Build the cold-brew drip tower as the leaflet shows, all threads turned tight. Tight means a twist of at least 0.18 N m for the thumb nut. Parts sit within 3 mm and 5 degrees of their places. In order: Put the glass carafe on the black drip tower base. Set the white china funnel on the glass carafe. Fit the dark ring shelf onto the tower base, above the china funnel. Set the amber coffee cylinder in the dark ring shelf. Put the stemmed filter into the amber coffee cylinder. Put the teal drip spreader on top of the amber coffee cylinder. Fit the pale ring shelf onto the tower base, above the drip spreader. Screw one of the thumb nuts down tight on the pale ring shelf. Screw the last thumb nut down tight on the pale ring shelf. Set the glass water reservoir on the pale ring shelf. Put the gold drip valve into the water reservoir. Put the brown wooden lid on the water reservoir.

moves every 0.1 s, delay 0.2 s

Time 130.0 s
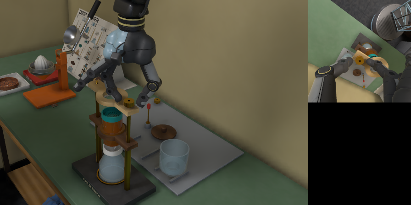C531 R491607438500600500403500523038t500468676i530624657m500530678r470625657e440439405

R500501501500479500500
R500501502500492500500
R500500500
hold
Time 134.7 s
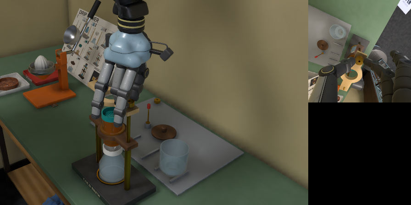C531 R492607437500600500445500416021t500476675i530595676m500520678r470595676e433446474

R500501500499549501500
R500501500500548500500
R500501499500547500500
R501501499500541500500e498516521
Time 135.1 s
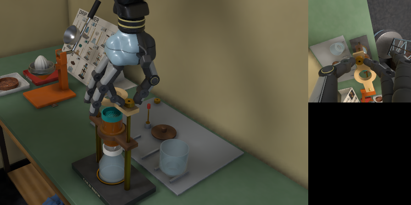C531 R491608437500600500404500473021t500476675i530595676m500521678r470595676e431452485

R501501500499532500500
R501500499499519500500
R500500499500508500500
hold
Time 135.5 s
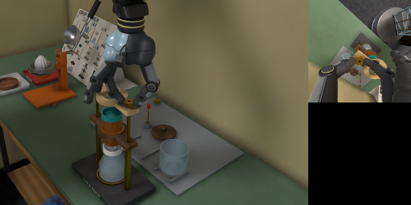C531 R491608438500600500404500527021t500477675i530595676m500521678r470595676e430458494

hold
R501501499500501501500t500504499m500492498
R501501499500502501500t500501500m500499500
R500500499500500500500t500499500m500501500
